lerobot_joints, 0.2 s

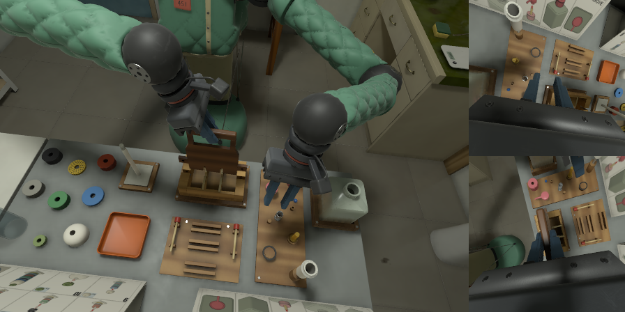R joints 110 22 -96 94 -65 66 -16, 766 139 1038, 3 42 -91, 100 -7 0, 14. L joints 74 47 -53 98 -107 93 43, 880 289 970, 37 -18 -91, -4 -98 17, 28. Torso joints 495. Base. Camera 1087 186 1485, -52 1 -86, -7 100 5
{"right_j1.pos": 110.3, "right_j2.pos": 22.3, "right_j3.pos": -96.1, "right_j4.pos": 94.4, "right_j5.pos": -64.7, "right_j6.pos": 66.0, "right_j7.pos": -16.5, "right_grip.pos": 12, "left_j1.pos": 73.8, "left_j2.pos": 47.4, "left_j3.pos": -53.2, "left_j4.pos": 98.5, "left_j5.pos": -106.5, "left_j6.pos": 92.6, "left_j7.pos": 42.8, "left_grip.pos": 26, "t1.pos": 495.1, "forward.pos": 0.0, "left.pos": 0.0, "turn_left.pos": 0.0}

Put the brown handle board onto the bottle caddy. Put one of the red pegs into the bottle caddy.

{"right_j1.pos": 109.5, "right_j2.pos": 22.4, "right_j3.pos": -96.4, "right_j4.pos": 95.0, "right_j5.pos": -65.4, "right_j6.pos": 65.4, "right_j7.pos": -17.0, "right_grip.pos": 0, "left_j1.pos": 73.8, "left_j2.pos": 47.5, "left_j3.pos": -53.2, "left_j4.pos": 98.6, "left_j5.pos": -106.6, "left_j6.pos": 92.6, "left_j7.pos": 42.8, "left_grip.pos": 26, "t1.pos": 495.4, "forward.pos": 0.0, "left.pos": 0.0, "turn_left.pos": 0.0}
